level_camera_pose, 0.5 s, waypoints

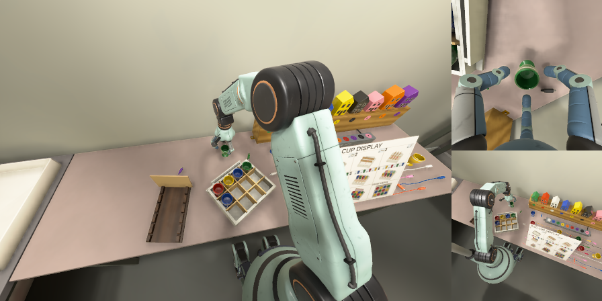R -3 614 480, 1 100 0, -50 1 87, 66, tips 0 -40 146, 36 20 147, -36 20 147. Base. Camera 685, 0 80 60, 100 0 0
R499654370501600500450501587066t500500500i500500500m500500500 B500500500

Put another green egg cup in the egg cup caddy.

R499656370501600500450501587048t500509500i493495500m509495500
